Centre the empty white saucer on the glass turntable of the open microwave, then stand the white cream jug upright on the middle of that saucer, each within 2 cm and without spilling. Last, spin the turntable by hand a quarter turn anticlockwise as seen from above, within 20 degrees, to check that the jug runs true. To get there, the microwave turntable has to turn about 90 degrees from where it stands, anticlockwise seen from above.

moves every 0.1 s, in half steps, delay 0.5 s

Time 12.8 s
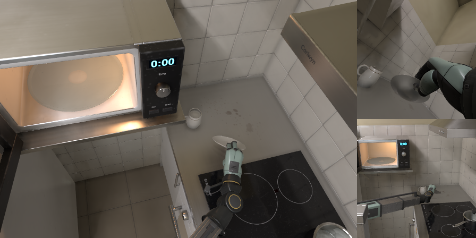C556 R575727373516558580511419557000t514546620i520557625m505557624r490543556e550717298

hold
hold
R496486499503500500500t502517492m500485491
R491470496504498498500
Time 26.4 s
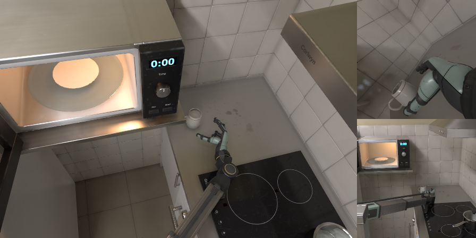C556 R558745408431515571572500569096t515488623i523606624m507606625r490540566e559736333

hold
R498498499
hold
hold
R500498500
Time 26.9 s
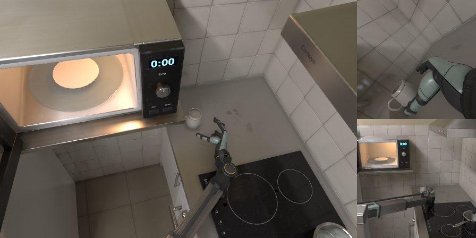C556 R558745408432516571572500569096t515488623i523606624m507606625r490540566e559736333

hold
hold
hold
Rm499500500r500500502
Ri499500500r500498515
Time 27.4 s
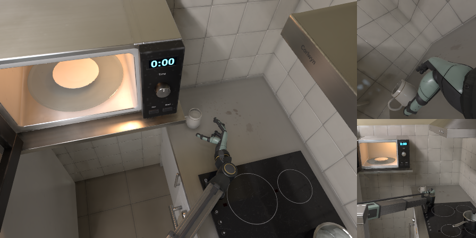C556 R558745408431516571572500569096t515488623i523606624m507606625r490540566e559736333

Ri498500500m498500500r498515543
Ri498500500m498500500r497547553
Rr497562539
Rr499553514
Rr501524500
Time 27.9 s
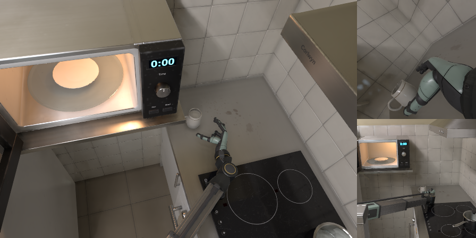C556 R558745408431516571572500569096t515488623i523606624m506606625r490540567e559736333

Rr501511499
hold
hold
hold
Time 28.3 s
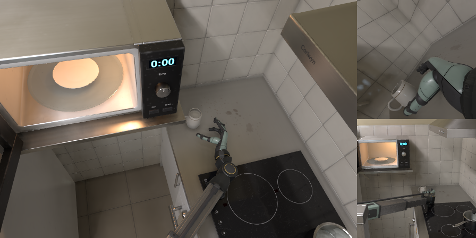C556 R558745408431516571572500569096t515488623i521606624m504606625r487588623e559736333

hold
hold
hold
hold
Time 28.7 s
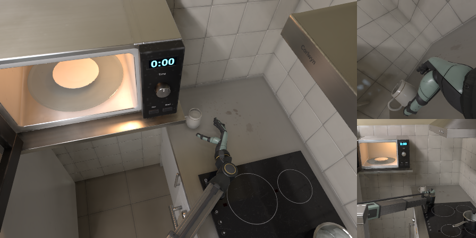C556 R558745408431516571572500569096t515488623i521606624m504606625r488607622e559736333

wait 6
R490500510t500504502i500498501m500497501r500499500
R480502520i500495501m500495500r500495500
R461504538t500508503i500498501m500498501
R447506553t500502501i500498501m500500499r500501500
R440508560t500501500i500498500m500499500r500500499
R443508559t500503501i500495501m500497500r500499499
R451506548t500509502i500494501m500496501
R463502535t500510502i500497500r500499500
R476500522t500496499i500507498m500501500
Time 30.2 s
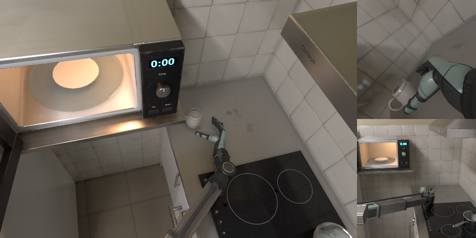C556 R555746411431515571572500569094t515493625i521603625m504603626r488602622e555737337

hold
hold
hold
hold
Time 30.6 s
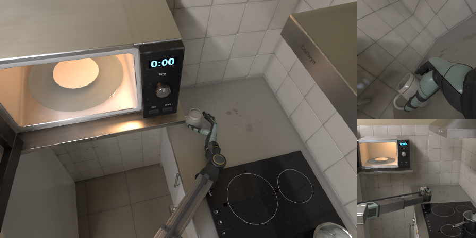C556 R547747420431516571572500569083t515499626i521593628m504600626r488601621e548738344

Rt500502500i500503499m500497500r500496500
Rt500506500i500500499m500494500r500493500
Rt500509500i500496499m500491500r500490500
Rt500510500i500496499m500489500r500489500
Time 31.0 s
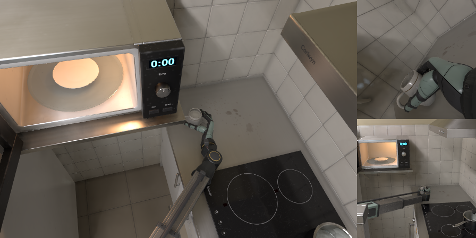C556 R545747422431516571572500569091t515493625i521598627m504601626r488602621e547738345

Rt500510500i500497498m500489500r500489500
Rt500510500i500496499m500489500r500489500
Rt500510500i500493500m500489500r500501500
Rt500497500i500490500m500502500r500503500
Ri500490500
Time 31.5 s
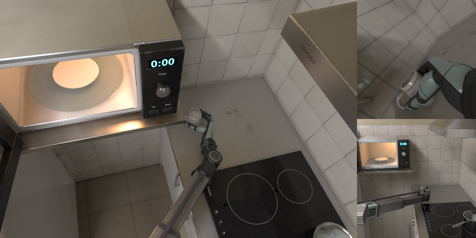C556 R545747422431516571572500569079t515500625i521594627m504594626r488593621e547738345

Rt501502500i500501500m500498499r500499500
Rt501514499i500498500m500493499
Rt501525498i500493500m500490499r500497500
Rt501526497i500489499m500491499r500496500
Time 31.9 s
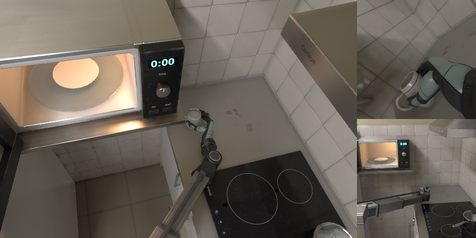C556 R545747422431516571572500569064t515507625i521587626m504585626r488587622e547738345

Rt502526496i500487498m500487498r500496500
R500496500
R500492500r500496500
R500480500t501526496
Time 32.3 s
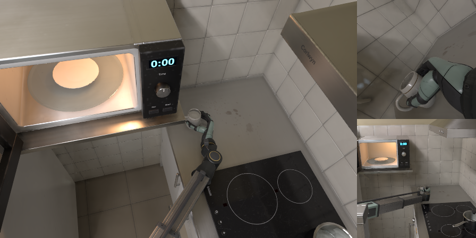C556 R545747422431516571572500569062t515508625i521584626m504585625r488587621e547738345

R500464500
R497450500
R498444499
R498450499
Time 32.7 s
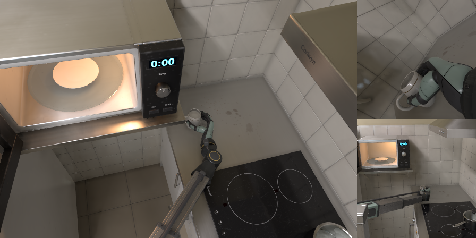C556 R545747422431516571572499569060t515509624i521583625m504584625r488586622e547738345

R500458500
R500470500500498500500
hold
hold
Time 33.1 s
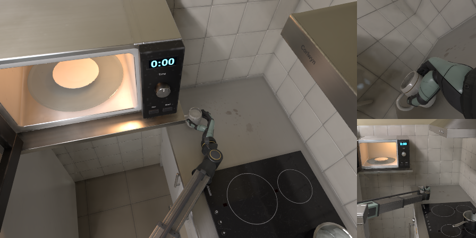C556 R545742422432516571572500569060t515509624i521583625m504584625r487586622e547732345

hold
hold
R498488499
R495478496
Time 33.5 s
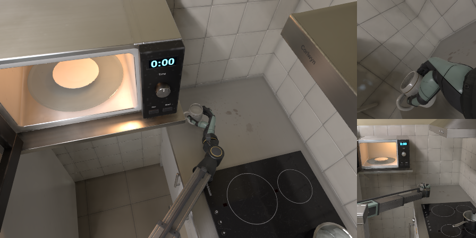C556 R545736422431516571572500570060t515509624i521583625m504584625r487586622e547728345

R492458487
R488442473
R477430447
R466426422
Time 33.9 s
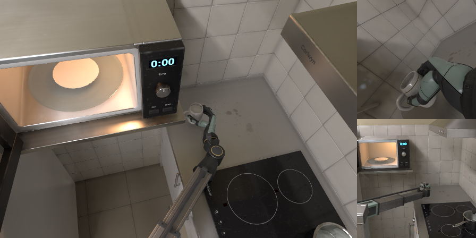C556 R545736422431516571571500570060t515509624i521583625m504584625r487586622e547728345

R458428400
R453432387
R451436380500498500500
R447442377
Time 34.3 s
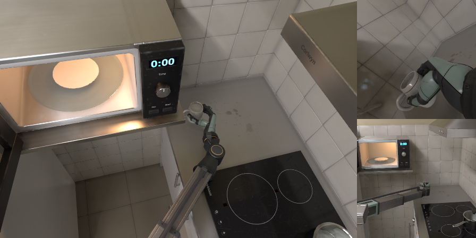C556 R544730420431516571571500570060t515509624i521583625m504584625r487586622e546721342

R447442377
R446444376
R446446376
R445444378
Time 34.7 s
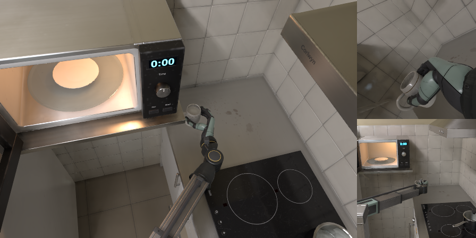C556 R538720405431516571572500570060t515509624i521583625m504584625r487586622e539712326

R443444379500498500500
R442442381
R440438384
R437432387
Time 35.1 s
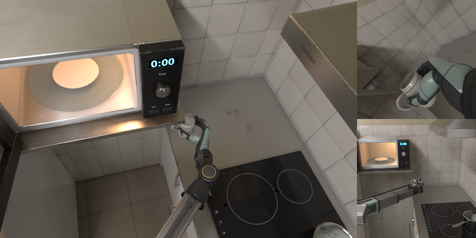C556 R530711385431516570571500570060t515509624i521583625m504584625r487586622e530704307

R436426396
R431418405500498500500
R426410419
R422402431
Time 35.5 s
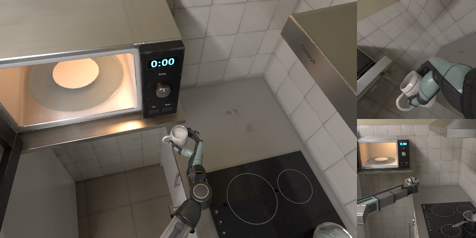C556 R521702366430516570571500571060t515509624i521583625m504584625r487586622e521697288

R419394448502498501500
R416390462
R413388476
R408388488
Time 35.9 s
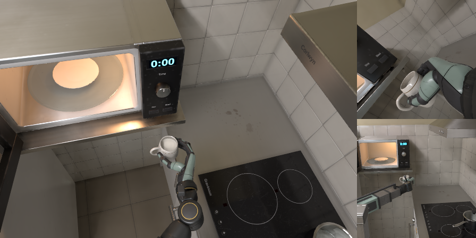C556 R511691350430516570571500571060t515509624i521583625m504584625r487586622e511687273

R406390502
R402394514
R400402529
R397410543500498500500
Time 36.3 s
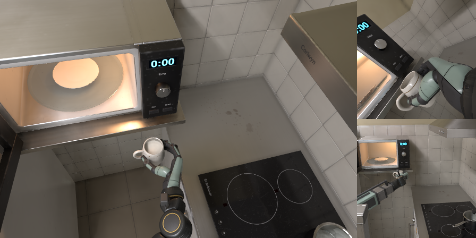C556 R500677342430516569570500571060t515509624i521583625m504584625r487586622e503678267

R395420556
R395430569t502529496i500486499m500486498r500496500
R398442581
R402452594
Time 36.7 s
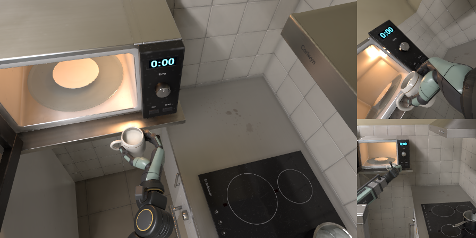C556 R483658341430516569570500571060t515509624i521583625m504584625r487586622e488661266

R410466605499502502500
R417476616499506502500
R427488623502508501500
R432494626
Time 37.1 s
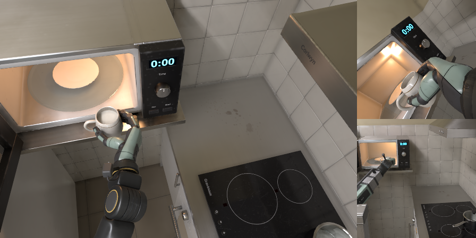C556 R467646350429516569570500572060t515509624i521583625m504584626r487586622e476651276

R436498627503504500500
R439498627
R445500619500502500500
R452504607
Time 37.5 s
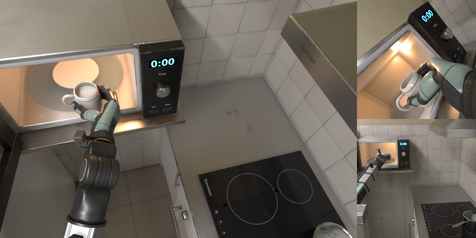C556 R453641367430516570571501571060t515509624i521582625m504584626r487585622e464647292

R463512582
R474520558
R485526534
R494526515
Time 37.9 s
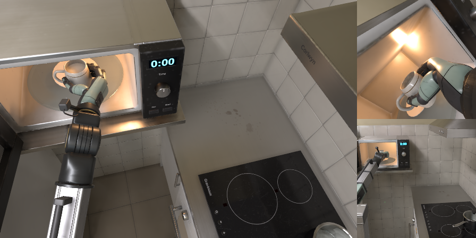C556 R443640387432515571572500569060t515509624i521582625m504584626r487585622e456646310

R498524506
R499522502
R500514500
hold
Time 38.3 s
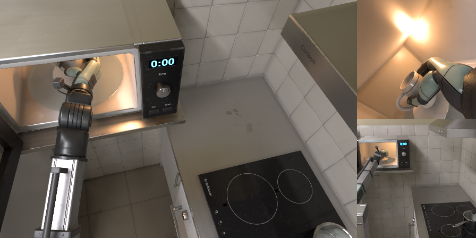C556 R438642399432516572573500569060t515509624i521582625m504584626r487585622e452647320

hold
hold
hold
hold
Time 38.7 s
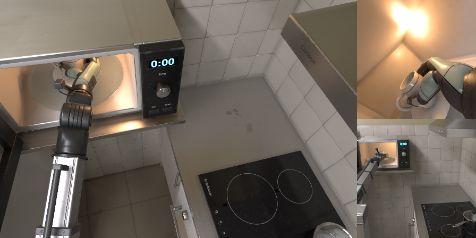C556 R437647401432516572573500569060t515509624i521582625m504584626r487585622e451651322

hold
Rt502529496m500487498
Rt501519499i499494500m500493499r500501500
Rt500501501i500506501m500505500r500507500
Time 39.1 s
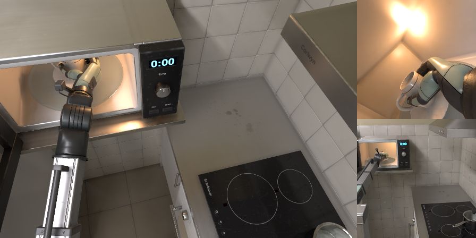C556 R437647401432515572573500569060t515508624i521582625m504584626r487585622e451651322

Rt500488500i500515500m500513500r500512500
Rt500486499i500516499m500514499r500512500
Rt500486499i500511499m500511499
Rt500494499i500503499m500504499
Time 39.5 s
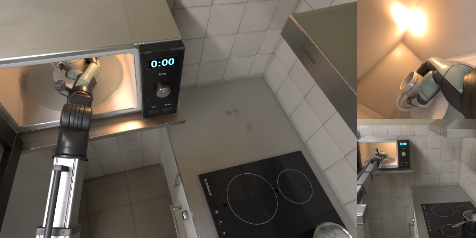C556 R437647401432516572573500569060t515508624i521582625m504584626r487585622e451651322

Rt500499500
R501500498
R509498492
R520496480
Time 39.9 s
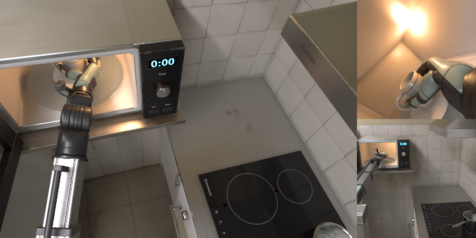C556 R437647401432516572573500569084t515498624i521597626m504597625r487598622e451651322

R536494462501500498500
R552490444501500496500
R565486424503500490500
R570482410506500482500
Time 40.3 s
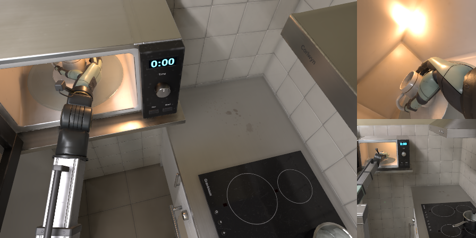C556 R437647401432516572573500569089t515495624i521598625m504599625r487599622e451651322

R563480407510498470500
R548480413513498460500
R530484427513496452500
R517488438515496451500
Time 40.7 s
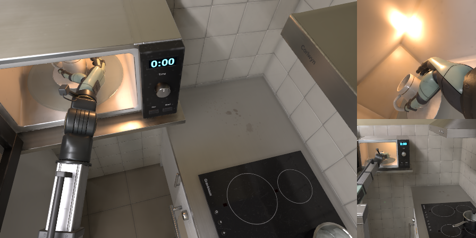C556 R442647395432516572573499569089t515495624i521598625m504599625r487599622e457651314

R505490446514492448500
R499492449514492448500
R495492454513490450500
R492492454513488450500
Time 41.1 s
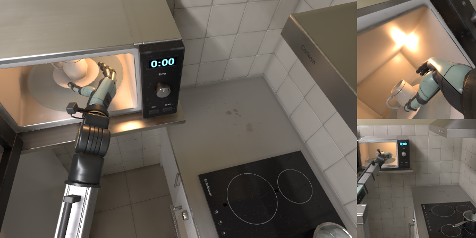C556 R452644381435523572571484569089t515495624i521598625m504599625r487599622e464650301

R491492456510486450500
R491492456510484450500
R488494456509484449500
R487494458509482449500
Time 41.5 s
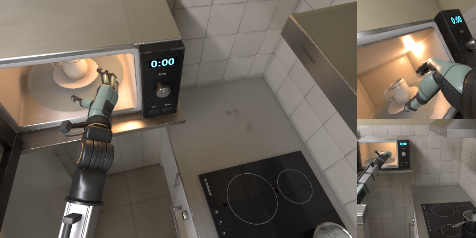C556 R453643372440535572560460569089t515495624i521598625m504599625r487599622e465649293

R487494458507480450500
R487492458506478452500
R486494459505478454500
R486494459503476452500
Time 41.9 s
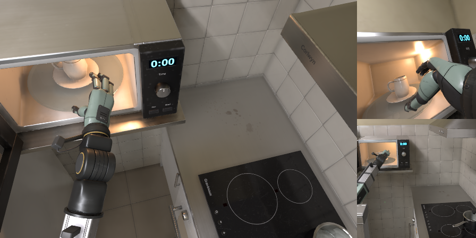C556 R452642364446546571542442570089t515495624i521598625m504599625r487599622e467648287

R485496461504476455500
R487496465501476458500
R491496473501482468500
R492496481500486477500
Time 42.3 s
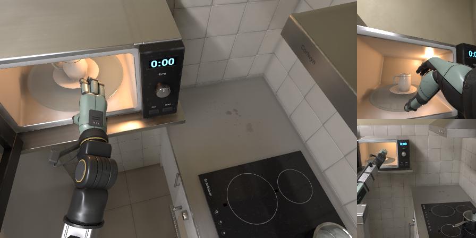C556 R451642357453557568517431570089t515495624i521598625m504599625r487599622e468645283

hold
hold
hold
hold
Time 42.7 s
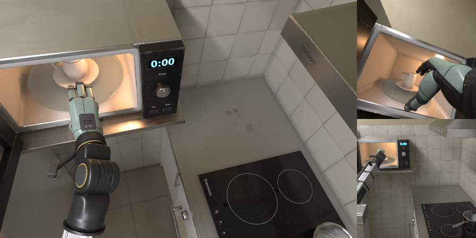C556 R448642351460566563491429569089t515495624i521598625m504599625r487599622e470640280

hold
hold
hold
R500500503
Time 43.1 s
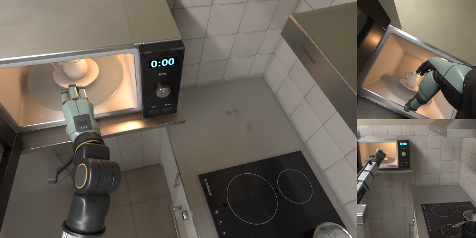C556 R448641349463569562483430569089t515495624i521598625m504599625r487599622e470639280

hold
hold
Rt505503501i500503500
Rt530520501i501515495m500509500r500503499
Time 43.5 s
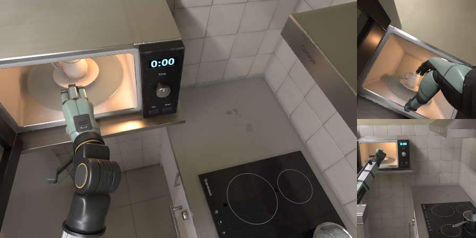C556 R448641349462569561483430569089t515495624i521598625m504599625r487599622e470639280

R500500500t554548489i503527488m500524498r499512497
Rt554573469i505536478m500542487r497533487
Rt522584454i505531476m501540482r496539480
Rt489568458r496530481
